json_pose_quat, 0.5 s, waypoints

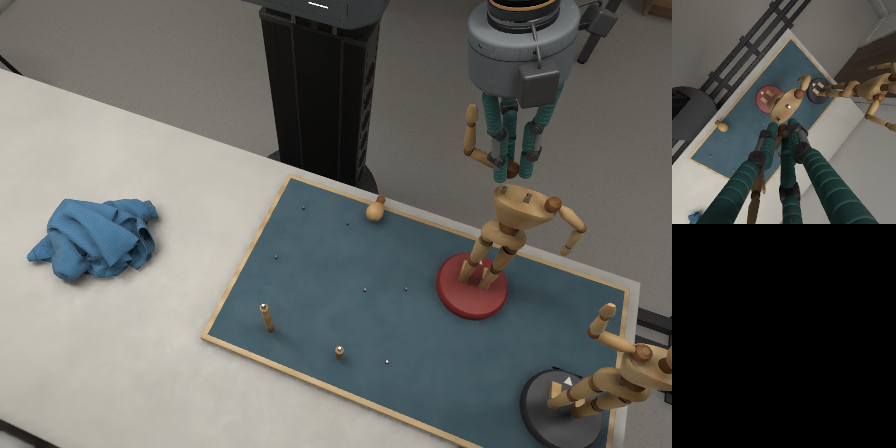R 376 452 386, 8 27 -96, 9 96 28, 19. Base. Camera 800 379 891, -46 -17 -87, -36 93 1
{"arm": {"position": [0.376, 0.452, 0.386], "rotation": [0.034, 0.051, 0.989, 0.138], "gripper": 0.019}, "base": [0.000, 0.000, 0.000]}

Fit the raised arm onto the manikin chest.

{"arm": {"position": [0.368, 0.460, 0.363], "rotation": [0.032, 0.051, 0.989, 0.138], "gripper": 0.000}}
